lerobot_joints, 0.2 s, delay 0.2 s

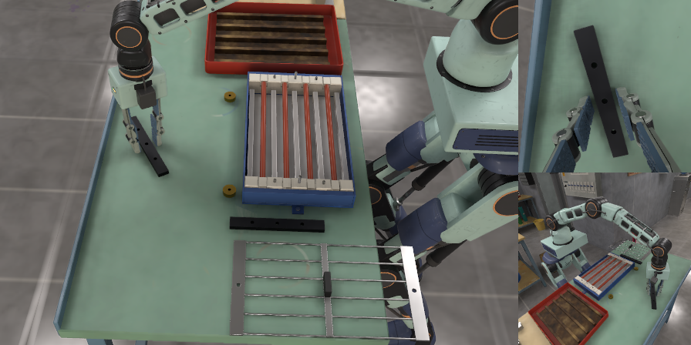R joints -10 67 -6 51 7 63 64, 695 90 20, 0 1 -100, -86 -50 0, 34. Torso joints 329. Base. Camera 476 982 941, -2 -66 -75, -100 -2 4
{"j1.pos": -10.3, "j2.pos": 66.6, "j3.pos": -6.4, "j4.pos": 51.0, "j5.pos": 7.2, "j6.pos": 62.6, "j7.pos": 64.2, "grip.pos": 25, "t1.pos": 329.4, "forward.pos": 0.0, "left.pos": 0.0, "turn_left.pos": 0.0}

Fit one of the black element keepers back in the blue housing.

{"j1.pos": -10.3, "j2.pos": 66.5, "j3.pos": -6.5, "j4.pos": 51.0, "j5.pos": 7.2, "j6.pos": 62.7, "j7.pos": 64.2, "grip.pos": 10, "t1.pos": 329.4, "forward.pos": -0.1, "left.pos": 0.1, "turn_left.pos": 0.0}
